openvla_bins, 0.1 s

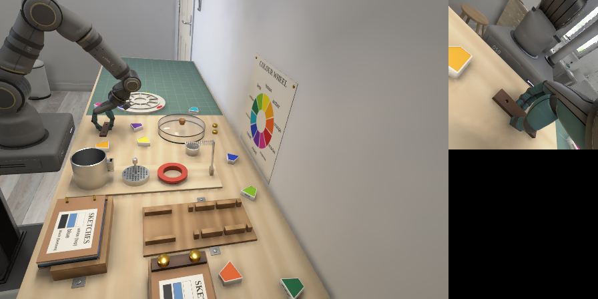R -463 -86 1016, -14 83 54, -97 -1 -22, 21, tips 13 20 104, 21 54 106, 5 54 105. Base. Camera 1350, 13 -83 -54

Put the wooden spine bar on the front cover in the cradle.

129 120 123 128 128 128 14 129 131 127 128 127 128 128 127 127 128 128 128
